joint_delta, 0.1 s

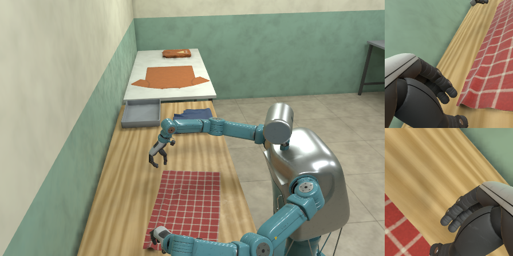R joints 111 29 -75 55 73 -81 22, 730 -259 63, -23 -1 -97, 97 4 -23, 30, tips 15 24 124, 21 69 126, 4 69 126. L joints 85 33 -19 52 83 -83 -56, 726 303 66, 19 -28 -94, -52 78 -34, 30, tips 15 -24 125, 21 -69 125, 4 -70 125. Torso joints 108. Base. Camera 656 1169 1018, -6 -88 -46, -100 8 -2

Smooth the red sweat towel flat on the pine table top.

R502502502503500498498501t500500500i500501500m500500500 L500500500500500500500501t500501500i500500500m500499500 B500500500
